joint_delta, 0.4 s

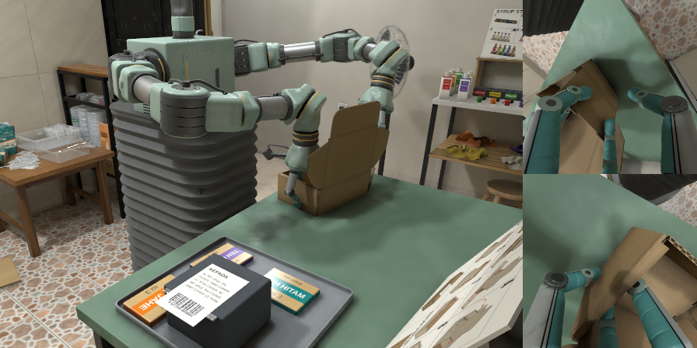R joints 87 25 -92 97 119 -102 21, 504 -79 21, 1 3 -100, 13 99 3, 6, tips 0 -22 144, 5 -2 148, -5 -3 148. L joints 100 41 -99 87 141 -89 -34, 545 168 117, -4 -38 -93, 21 90 -38, 60, tips 0 38 146, 33 -19 147, -33 -18 147. Torso joints 291. Base. Camera 958 -859 454, -56 74 -38, 80 60 1

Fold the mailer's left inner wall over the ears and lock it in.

R497500500499498502498520t500512495i473489479m528490480 L502451502536469542565499i499499499m500500500 B500500500
